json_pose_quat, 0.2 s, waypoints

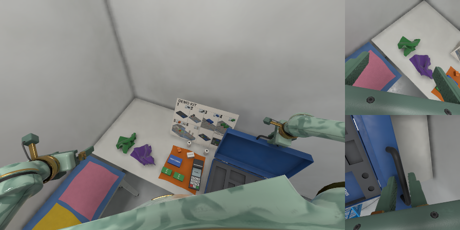R 309 -568 328, 21 -15 -97, 79 -55 26, 21. L 353 297 469, 67 0 -74, -1 -100 -1, 110. Base. Head -12 52. Camera 85 -16 939, 61 -12 -78, -20 -98 0
{"right": {"position": [0.309, -0.568, 0.328], "rotation": [0.118, 0.879, 0.458, 0.059], "gripper": 0.021}, "left": {"position": [0.353, 0.297, 0.469], "rotation": [0.003, -0.934, 0.004, -0.357], "gripper": 0.110}, "base": [0.000, 0.000, 0.000], "head": [-0.201, 0.900]}

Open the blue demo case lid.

{"right": {"position": [0.307, -0.567, 0.328], "rotation": [0.123, 0.877, 0.461, 0.060], "gripper": 0.036}, "left": {"position": [0.353, 0.298, 0.468], "rotation": [0.005, -0.932, 0.005, -0.362]}, "base": [0.000, 0.000, -0.001], "head": [-0.194, 0.900]}
